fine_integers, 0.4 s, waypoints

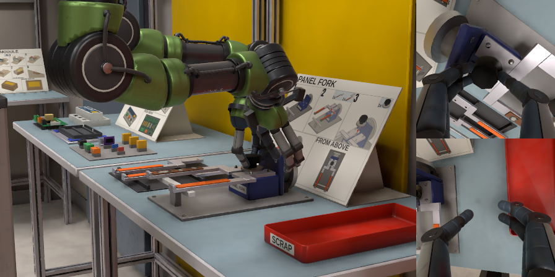R 483 -100 150, 45 13 -88, -3 -99 -17, 40, tips 0 -29 145, 12 28 147, -12 28 147. L 566 135 98, 22 10 -97, -89 -38 -24, 35, tips 0 27 145, 12 -25 146, -12 -25 146. Base. Camera -311 -1164 439, 49 85 -18, 86 -50 -1
48294,-9957,15046,-29060,1042,-6819,3988,0,-2885,14537,1151,2813,14672,-1152,2813,14672,56615,13547,9835,-24440,16125,-1926,3511,0,2704,14490,1152,-2498,14613,-1152,-2536,14620,0,0,0

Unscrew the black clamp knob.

48306,-9975,15038,-29062,1042,-6821,4009,0,-2890,14508,1151,2766,14617,-1152,2766,14617,56831,13504,9969,-28895,1857,-175,2048,0,-193,13327,1152,-391,13934,-1151,-391,13929,-3,-5,2
